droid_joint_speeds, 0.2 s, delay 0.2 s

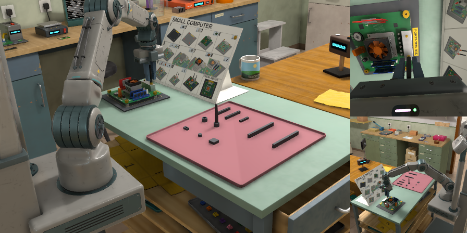R joints -47 45 -9 69 7 67 -53, 528 422 79, 0 0 -100, 100 2 0, 17. Torso joints 412. Base. Camera -264 -983 626, 49 77 -41, 83 -56 -6

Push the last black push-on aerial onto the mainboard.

[0.06, -0.18, 0.02, -0.23, -0.05, 0.40, -0.01, 0.85, 0.000, 0.000, 0.000, 0.00]
